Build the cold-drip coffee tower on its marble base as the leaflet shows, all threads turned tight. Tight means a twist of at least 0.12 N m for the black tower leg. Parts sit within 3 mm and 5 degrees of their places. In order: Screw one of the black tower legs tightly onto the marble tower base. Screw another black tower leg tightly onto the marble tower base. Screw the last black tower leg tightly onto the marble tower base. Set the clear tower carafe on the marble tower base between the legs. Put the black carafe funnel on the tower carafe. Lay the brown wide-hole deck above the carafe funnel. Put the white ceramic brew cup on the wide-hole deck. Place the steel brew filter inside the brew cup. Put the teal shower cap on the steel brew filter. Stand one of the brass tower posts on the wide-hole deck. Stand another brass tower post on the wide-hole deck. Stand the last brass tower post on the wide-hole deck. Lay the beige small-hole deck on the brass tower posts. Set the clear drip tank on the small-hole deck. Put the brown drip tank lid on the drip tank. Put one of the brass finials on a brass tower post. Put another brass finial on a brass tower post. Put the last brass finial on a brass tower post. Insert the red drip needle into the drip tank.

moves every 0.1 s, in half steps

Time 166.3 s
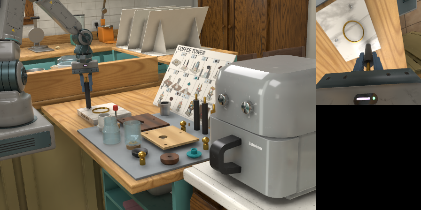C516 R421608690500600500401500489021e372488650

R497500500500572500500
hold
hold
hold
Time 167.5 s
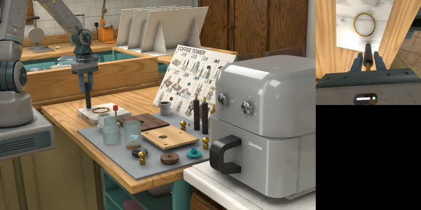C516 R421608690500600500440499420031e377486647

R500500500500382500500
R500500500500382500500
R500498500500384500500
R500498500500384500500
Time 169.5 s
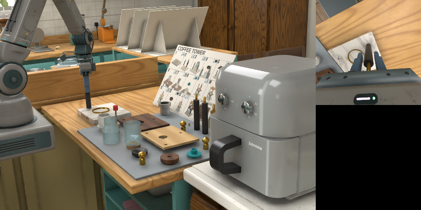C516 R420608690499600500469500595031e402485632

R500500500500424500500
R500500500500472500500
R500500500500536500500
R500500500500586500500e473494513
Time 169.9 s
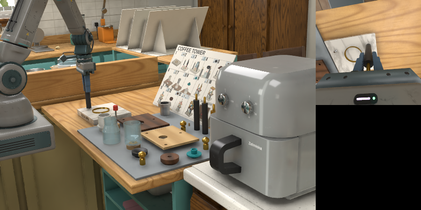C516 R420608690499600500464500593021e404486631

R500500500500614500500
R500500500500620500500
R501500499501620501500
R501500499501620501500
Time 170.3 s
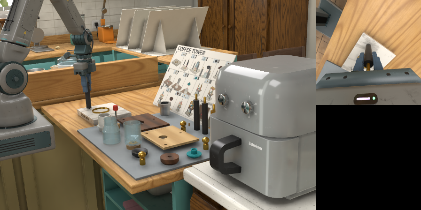C516 R420608690499600500544501590021e398485634

R501500499503618500500
R501500499501618499500
R501500499501620499500
R501500499503620500500
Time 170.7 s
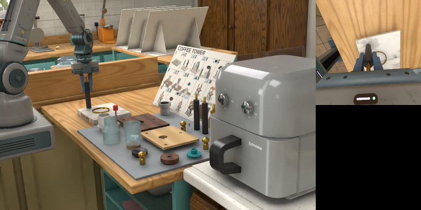C516 R421608690499600499596501528021e394485637

R500500497501620499500
R500500497501618499500e469500515
R499500499501618499500
R499500499501620499500
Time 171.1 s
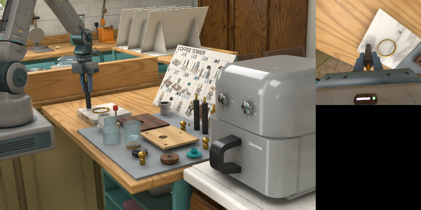C516 R421608690499600499586500448021e389485640

R499500499501620499500
R499500499500620500500
R499500499500618500500
R499500499500618500500
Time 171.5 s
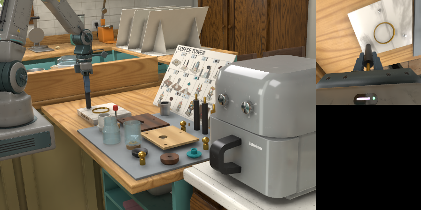C516 R421608690499600499520500402021e384485642

R499500499500618500500
R499500499500620500500e468506519
R497500500500620500500
R497500500500620500500
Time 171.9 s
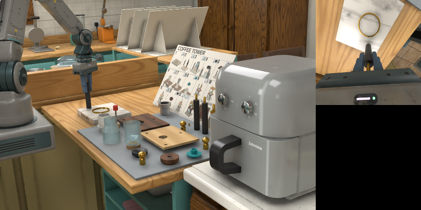C516 R421608690500600499441499419021e378486646

R497500500500618500500
R497500500500618500500
R497502500500618500500
R497502500500612500500
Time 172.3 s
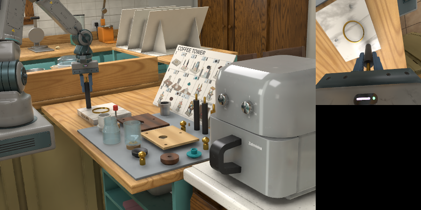C516 R421608690500600500401500489021e372488650

R497500500500574500500
hold
hold
hold
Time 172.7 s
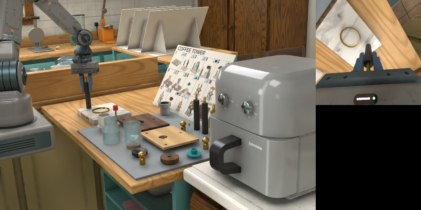C516 R421608690500600500401500512021e370489651

R499502501500496500510
R499502501500484500500
R503500500500448500500
R501500499500408500500
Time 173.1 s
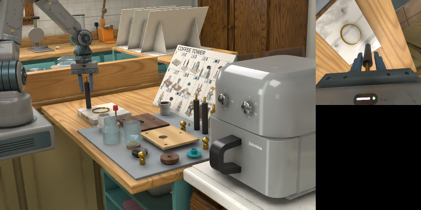C516 R421608690500600500401500489031e371489651

R501500499500386500500
R500500500500382500500
R501498501500384500500
R500498500500384500500e524492484
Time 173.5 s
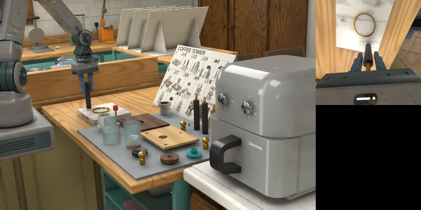C516 R421608690500600500440500420031e377486647

R500498500500382500500
R500500500500382500500
R501500499500382500500
R501500499500382500500
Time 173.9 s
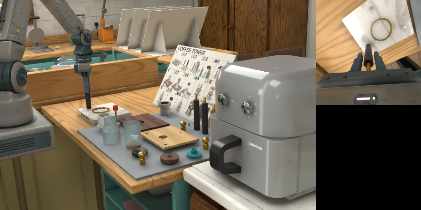C516 R421608690500600500518500402031e383485643

R499500499500382500500
R500500500500384500500
R500500500500384500500
R500498500500382500500
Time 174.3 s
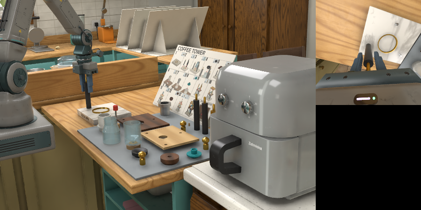C516 R421609690499600500584500445031e388485640

R500498500500382500500
R500500500500382500500
R501500499500382500500
R500500500499382499500
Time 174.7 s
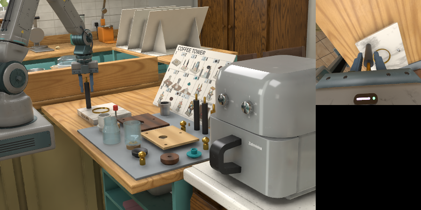C516 R421608690499600500597501525031e393484637

R500500500500384497500
R500500500500384500500e517500491
R501500499500382500500
R500500500500382500500
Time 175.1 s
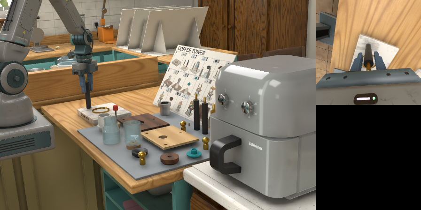C516 R421608690500600500548500587031e397485635

R500500500500382500500
R500500500500384500500
R500500500500384500500
R499500499499390499469
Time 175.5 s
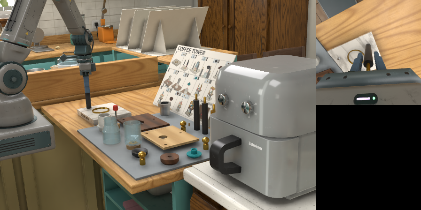C516 R420608690499600500470500595031e402485632

R501500499500424500500
R500500500500470500500
R500500500500536500500
R500500500500586500500
